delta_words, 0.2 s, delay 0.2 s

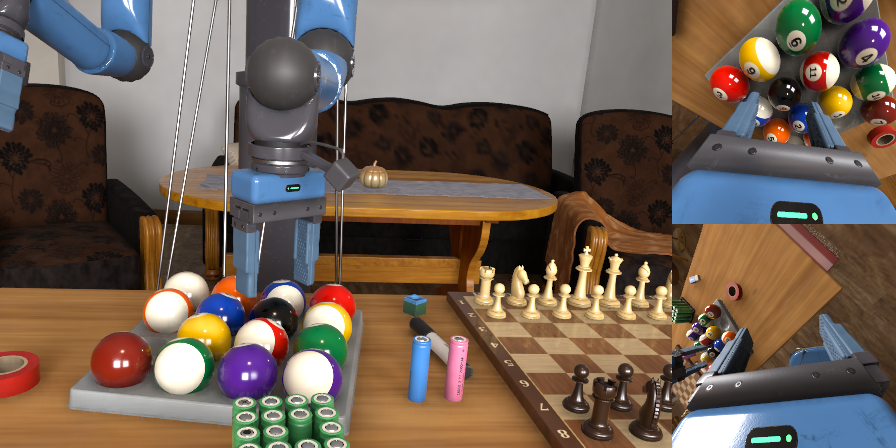R -461 99 808, 4 87 -49, -82 31 48, 94. L -55 230 655, 0 100 0, -77 0 -63, 67. Base. Camera 316, 1 24 97, 100 -5 0

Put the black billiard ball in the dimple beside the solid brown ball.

R right 0 L left 1 down 37 near 1 tipaway 0 B500500500
